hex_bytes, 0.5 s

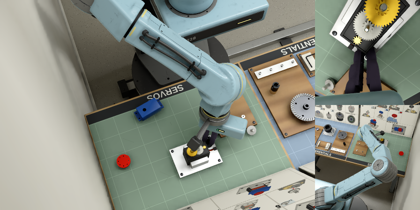R 89 940 340, -9 96 -27, -95 0 33, 6. Camera 965, -3 91 42, 100 4 0

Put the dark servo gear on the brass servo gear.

8158076B9800800800FF6
